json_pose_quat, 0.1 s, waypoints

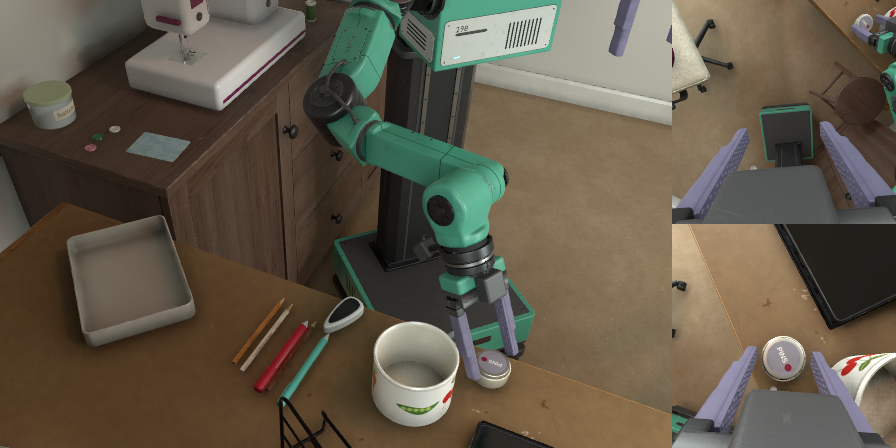R 637 -274 40, 45 12 -88, 26 -97 0, 60. L 476 -17 386, 0 0 -100, 0 -100 0, 80. Camera 1092 -668 774, -70 26 -66, 34 94 0
{"right": {"position": [0.637, -0.274, 0.040], "rotation": [0.032, -0.962, -0.128, -0.240], "gripper": 0.060}, "left": {"position": [0.476, -0.017, 0.386], "rotation": [0.001, -1.000, 0.000, 0.002], "gripper": 0.080}}

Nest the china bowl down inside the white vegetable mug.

{"right": {"position": [0.636, -0.274, 0.030], "rotation": [0.029, -0.973, -0.128, -0.188]}, "left": {"position": [0.475, -0.016, 0.386], "rotation": [0.001, -1.000, 0.000, 0.001]}}
